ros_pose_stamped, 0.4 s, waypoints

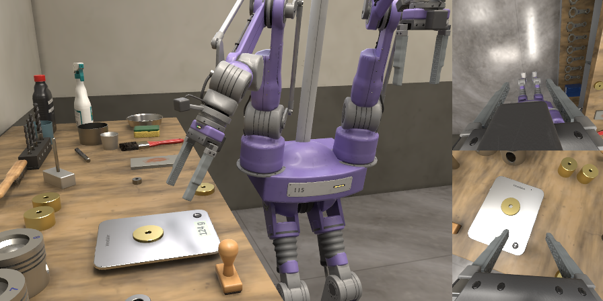R 373 -508 78, 13 -49 -86, -97 -26 0, 80. L 413 -8 285, 0 0 -100, 0 -100 0, 80. Camera 1101 -592 383, -93 23 -30, 24 97 0
right_pose: {position: {x: 0.3725, y: -0.5083, z: 0.0776}, orientation: {x: 0.766, y: -0.588, z: 0.208, w: 0.158}}
right_gripper: {position: 0.0798}
left_pose: {position: {x: 0.4134, y: -0.0081, z: 0.2855}, orientation: {x: -1.000, y: 0.000, z: 0.000, w: 0.000}}
left_gripper: {position: 0.0800}

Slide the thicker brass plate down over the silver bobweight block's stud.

right_pose: {position: {x: 0.2377, y: -0.4337, z: 0.0633}, orientation: {x: 0.649, y: -0.716, z: 0.173, w: 0.191}}
left_pose: {position: {x: 0.4136, y: -0.0082, z: 0.2855}, orientation: {x: -1.000, y: 0.000, z: 0.000, w: 0.000}}
